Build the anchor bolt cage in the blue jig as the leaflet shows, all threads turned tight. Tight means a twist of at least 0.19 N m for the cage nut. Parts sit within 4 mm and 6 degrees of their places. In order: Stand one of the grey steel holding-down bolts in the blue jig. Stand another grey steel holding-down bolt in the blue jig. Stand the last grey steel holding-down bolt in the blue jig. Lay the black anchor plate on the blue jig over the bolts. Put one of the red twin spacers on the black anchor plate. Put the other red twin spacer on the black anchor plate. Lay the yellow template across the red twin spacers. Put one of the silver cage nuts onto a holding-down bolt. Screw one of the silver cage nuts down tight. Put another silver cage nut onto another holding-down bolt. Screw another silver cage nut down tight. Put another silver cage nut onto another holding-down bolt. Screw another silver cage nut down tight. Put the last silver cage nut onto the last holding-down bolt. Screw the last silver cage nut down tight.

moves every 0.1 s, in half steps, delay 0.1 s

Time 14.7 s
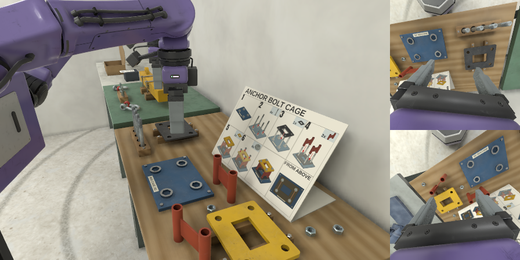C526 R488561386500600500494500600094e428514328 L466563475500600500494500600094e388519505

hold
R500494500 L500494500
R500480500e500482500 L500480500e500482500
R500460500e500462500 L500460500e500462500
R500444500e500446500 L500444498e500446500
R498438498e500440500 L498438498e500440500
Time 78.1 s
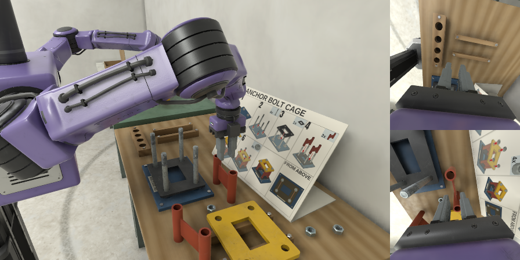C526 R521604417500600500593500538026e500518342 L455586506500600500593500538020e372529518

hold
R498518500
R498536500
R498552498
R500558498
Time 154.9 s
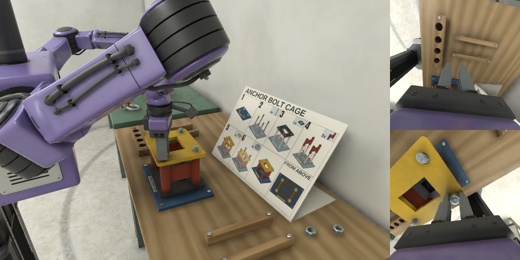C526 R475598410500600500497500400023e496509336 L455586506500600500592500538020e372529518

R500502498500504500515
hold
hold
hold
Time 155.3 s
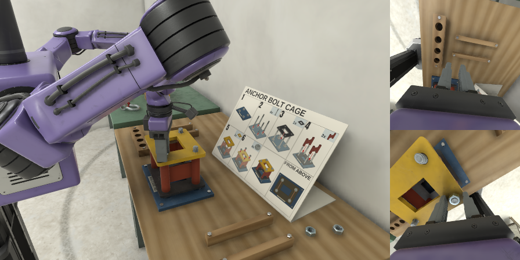C526 R475598410500600500496500400038e496509336 L455586506500600500592500538020e372529518

hold
hold
R500470500
R504444500500498500500
R520432493500492500500
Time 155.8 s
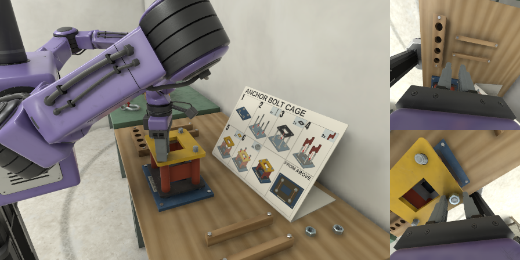C526 R475595410500600500495500400038e495508334 L455586506500600500592500538020e372529518

R539444484500480500500
R573478472500454500500
R604512461500430500500
R628538452500410500500
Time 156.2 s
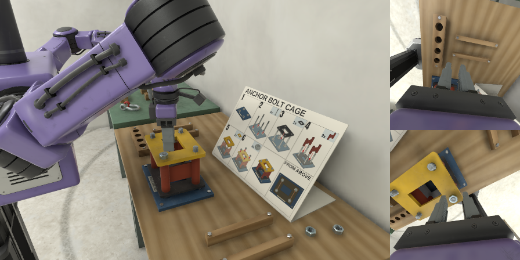C526 R484589407500600501514501401038e494508327 L455586506500600500592500538020e372529518

R642550445500400500500
R647550443500394498500
R651548441500392498500
R653546441500392498500
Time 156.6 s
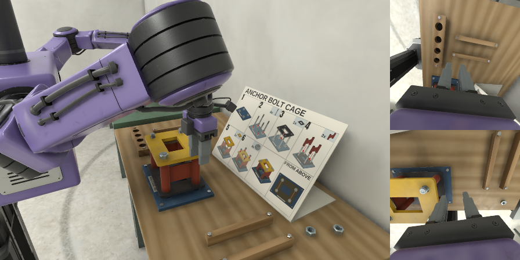C526 R506597399499600501564501423038e495514320 L455586506500600500592500538020e372529518

R653544441500394498500
R655544438500394498500
R655544438500394498500
R655544438500392498500
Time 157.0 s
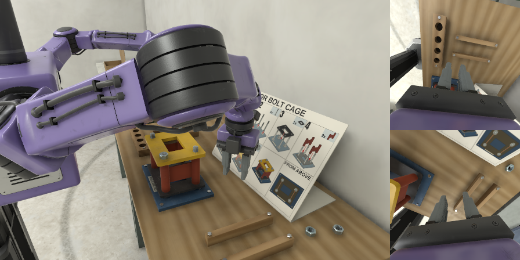C526 R530603390499600500595501470038e497519318 L455586506500600500592500538020e372529518

R653542441500392498500
R653542441500392498500
R651542443500394498500
R646544445500398498500
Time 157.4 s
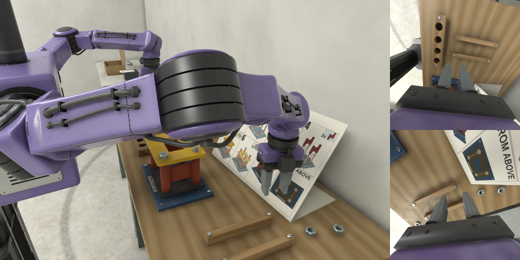C526 R551609381499600500598501520038e500524321 L455586506500600500592500538020e372529518

R630548452500408498500
R596554465500434498500
R559556479
R528542491
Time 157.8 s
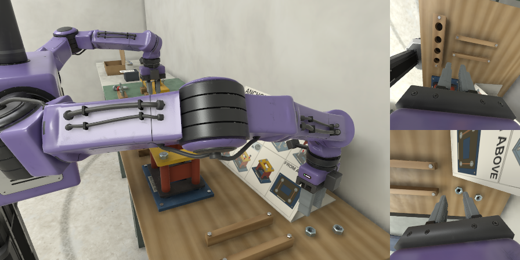C526 R571618374499600500578501563038e504536332 L455586506500600500592500538020e372529518

R510526498
R504510500502498498500
hold
hold
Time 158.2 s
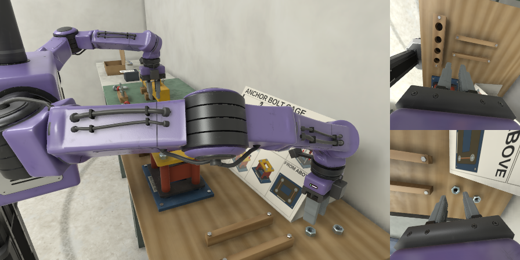C526 R573621373499600500576500565038e505539333 L455586506500600500592500538020e372529518

hold
hold
R500518502
R500538504
R500556504
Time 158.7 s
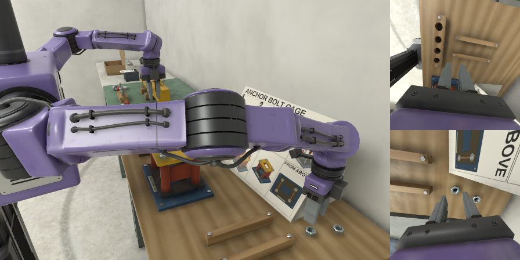C526 R573622374500600500576500565038e505540333 L455586506500600500592500538020e372529518

R500562504
R502560500
R500554500
R500536500
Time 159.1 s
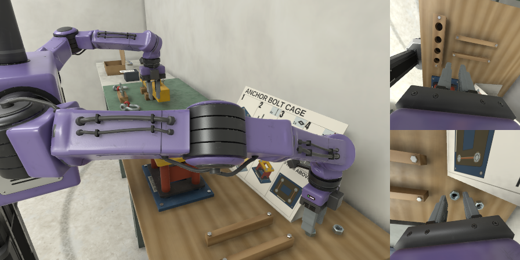C526 R573631374499600500576500565038e505546336 L455586506500600500592500538020e372529518

hold
R500508500
hold
hold
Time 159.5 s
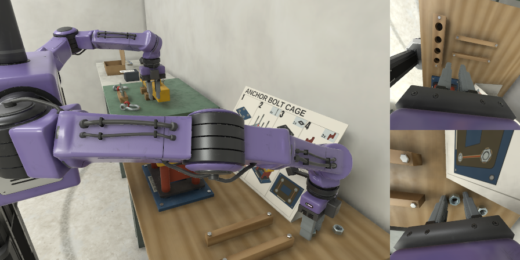C526 R573635374500600500576500565038e505547337 L455586506500600500592500538020e372529518

R500500500500500500462
hold
hold
hold
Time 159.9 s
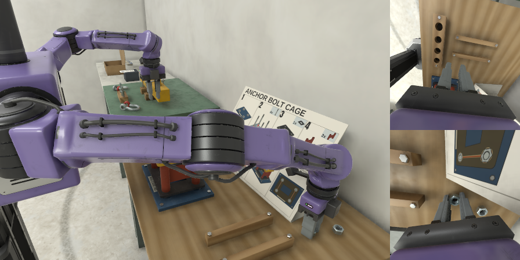C526 R573635374500600500576500565023e505547337 L455586506500600500592500538020e372529518

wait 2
R500468500
R500436500
R498394502
R488370507500496500500
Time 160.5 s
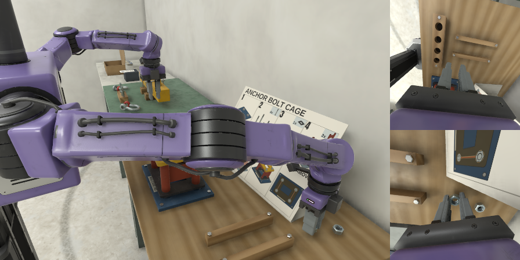C526 R573628374500600500576500565023e505543335 L455586506500600500592500538020e372529518

R461374522498478500500
R430396541498456500500
R397422561498434500500
R374440576500418502500
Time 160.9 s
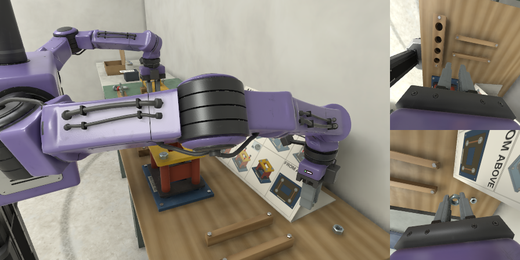C526 R565610379501600500563500577023e503530328 L455586506500600500592500538020e372529518

R362450585500408502500e479440479
R356454587500404502500
R354454589500402502500
R352456587500402502500
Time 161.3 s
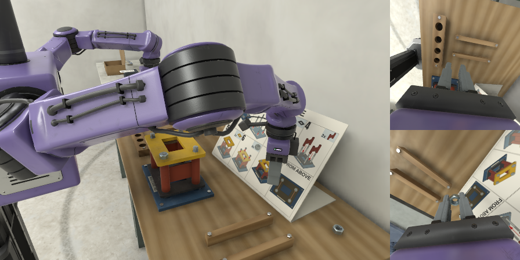C526 R546603391501600500525500597023e501523325 L455586506500600500592500538020e372529518

R354456587500402502500
R354456587500402502500
R354454589498402502500
R354456589498402500500
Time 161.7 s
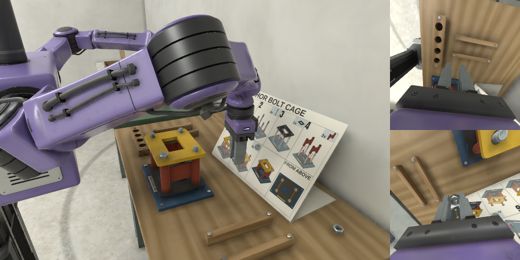C526 R521595406500600500467500594023e498515329 L455586506500600500592500538020e372529518

R364460583500408500500
R379470572500420502500
R412492552500442502500
R444516533500466502500
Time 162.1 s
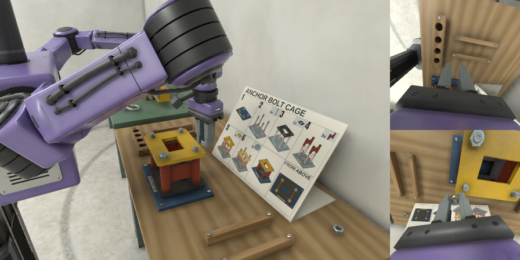C526 R501590418500600500429501571023e496511338 L455586506500600500592500538020e372529518

R471524515
hold
R496506502
hold
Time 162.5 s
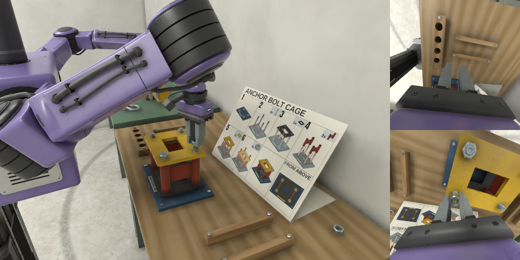C526 R498593420500600500424500566023e497512340 L455586506500600500592500538020e372529518

hold
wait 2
R502502500
R502506498
R502510498
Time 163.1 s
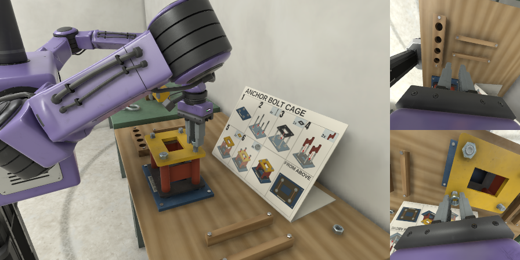C526 R498593420500600500425500566023e497512340 L455586506500600500592500538020e372529518

R502512498
R500514500
R500514500
R500514500
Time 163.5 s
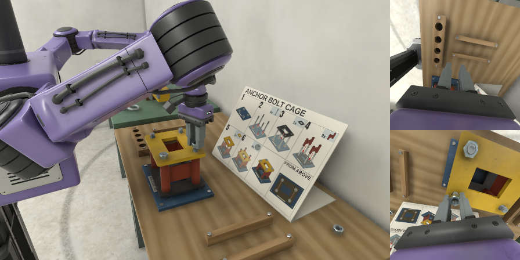C526 R498595420500600500425500566023e497513340 L455586506500600500592500538020e372529518

R500514500
R500512500
hold
hold
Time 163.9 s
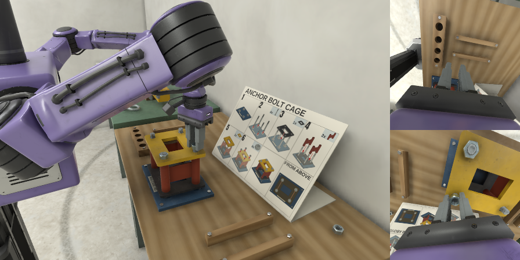C526 R498596419500600500425500566023e497513341 L455585506500600500592500538020e372529518

R502500500
hold
hold
hold
hold
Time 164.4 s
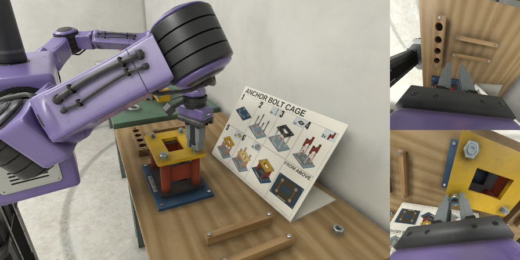C526 R498596419500600500425500566023e497513341 L455586506500600500592500538020e372529518

hold
R500500502500548500500
R500502502500596500500
R500502502500638500500
R502502500502654500500
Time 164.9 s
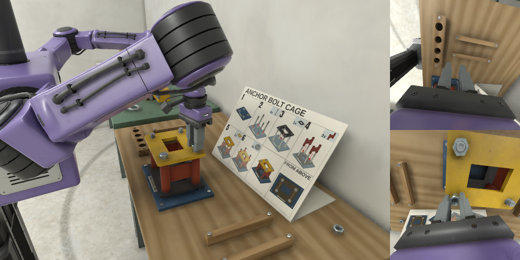C526 R498596419500600499446501584023e497513341 L455586506500600500592500538020e372529518

R502502500502658500500
R502502500500660500500
R502500500500662500500
R502500500500662498500
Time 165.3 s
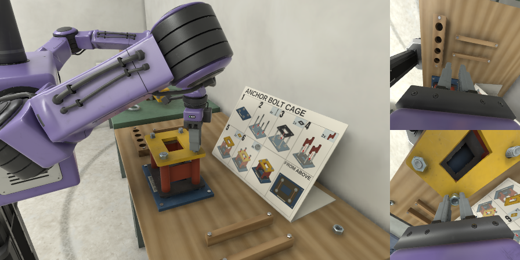C526 R498596420499600500537501593023e498513341 L455586506500600500592500538020e372529518

R502500500500662498500e496492502
R502500500500662498500
R502500500500662498500
R502500500500662498500
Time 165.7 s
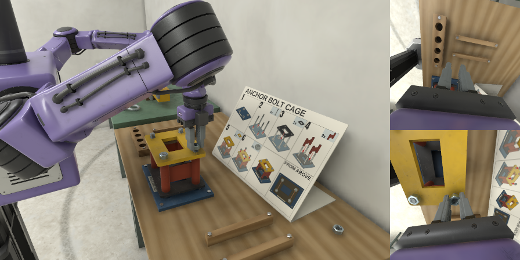C526 R498596420499600500595501531023e497512341 L455586506500600500592500538020e372529518

R502500500500662498500
R502500498500662500500
R500500498498662500500
R500500498498662500500
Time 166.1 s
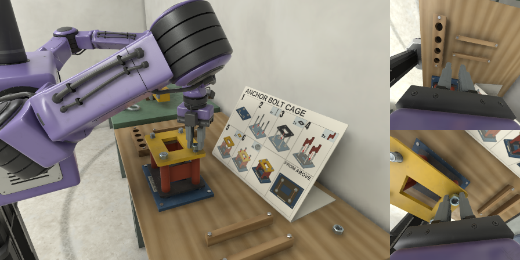C526 R498596420500600500585501447023e497512341 L455586506500600500592500538020e372529518

R500500500498662500500
R500500498498662500500e494490506
R500500500498660500500
R500500500498660500500
